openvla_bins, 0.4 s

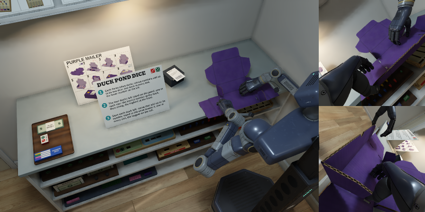R 590 -88 1709, -11 38 92, -94 25 -22, 50, tips 15 14 124, 21 80 125, 4 79 126, -13 80 121, -27 82 109. L 406 24 1571, -3 31 95, 10 95 -30, 51, tips 15 -14 124, 21 -79 125, 4 -79 126, -13 -80 121, -28 -82 109. Base. Camera 1290, -1 -64 -77

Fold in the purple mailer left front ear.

128 128 128 128 128 128 141 128 128 128 128 128 128 128 128 128 128 128 128 128 128 128 131 88 136 134 128 128 135 128 128 128 128 128 128 128 128 128 128 128 128 128 128 128 128 128 128
